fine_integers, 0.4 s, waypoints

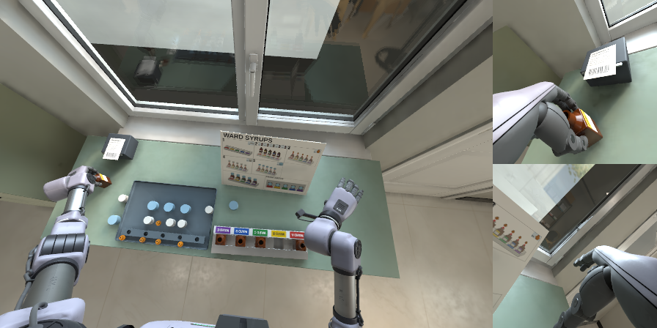R 390 -304 244, 37 -38 -85, 75 -42 52, 96, tips 15 -12 123, 26 105 124, 5 106 125, -16 106 122, -40 102 103. L 398 730 68, 0 0 -100, -76 -64 0, 42, tips 15 -18 124, 23 -75 126, 5 -75 125, -11 -40 66, -27 -37 60. Base. Camera 216 6 916, 36 4 -93, 10 -99 0
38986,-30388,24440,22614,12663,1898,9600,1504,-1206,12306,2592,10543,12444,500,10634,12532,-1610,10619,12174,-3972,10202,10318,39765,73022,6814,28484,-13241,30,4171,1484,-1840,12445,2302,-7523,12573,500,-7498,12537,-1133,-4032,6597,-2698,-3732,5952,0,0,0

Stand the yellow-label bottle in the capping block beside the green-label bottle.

38983,-30386,24440,22616,12663,1897,9600,1499,-1201,12307,2592,10539,12445,500,10631,12533,-1610,10615,12175,-3972,10200,10320,39760,73020,6812,28483,-13240,29,2217,1661,-4303,11785,2177,-6268,12301,500,-6368,12189,-1133,-4032,6297,-2698,-3732,5652,-9,-24,-1
